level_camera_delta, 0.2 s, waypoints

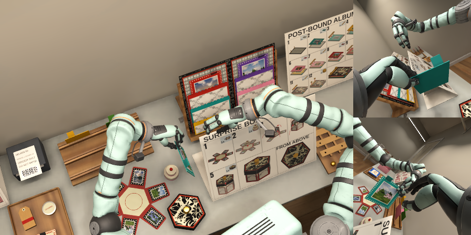R 107 1299 562, -47 88 -9, -87 -48 -13, 26, tips 13 20 104, 20 59 105, 6 58 105. L 0 1363 539, 40 90 -18, -84 28 -46, 0, tips 12 -32 104, 20 -41 105, 5 -43 105. Base. Camera 1676, 0 91 42, 100 0 0

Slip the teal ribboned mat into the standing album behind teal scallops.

R478493466500483502499t500500500i500500500m500500500 L502498499500501500500t502488495i499502499m500503498 B500500500
